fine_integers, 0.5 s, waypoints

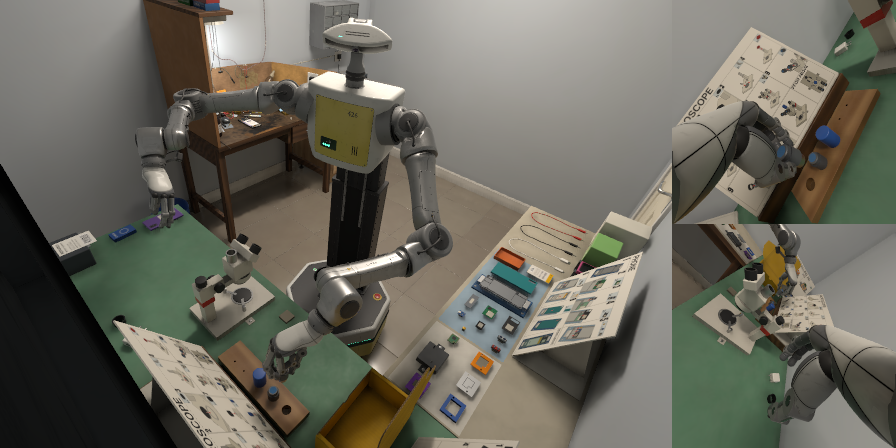R 648 -340 250, 34 -6 -94, 41 91 9, 70, tips 12 8 134, 26 94 136, 6 94 136, -11 43 71. L 821 222 130, 31 3 -95, -72 66 -21, 22, tips 15 -31 134, 26 -69 136, 7 -68 135, -11 -46 61. Base. Camera 1194 499 956, -71 -33 -62, -47 88 7
64836,-34020,25018,6151,27226,200,6962,1160,782,13367,2561,9366,13567,640,9361,13566,-1058,4348,7114,82077,22184,12982,-11773,25833,-1468,2157,1533,-3076,13381,2606,-6906,13576,653,-6800,13470,-1075,-4596,6055,0,0,0

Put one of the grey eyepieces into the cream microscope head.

64849,-34036,25021,6154,27222,195,6929,1158,730,13371,2574,9392,13568,636,9420,13565,-1056,4348,7122,74878,15422,23054,-12990,25112,-2673,699,1791,-5647,12437,2331,-5396,13078,599,-5878,13036,-1075,-4716,6005,-7,7,4
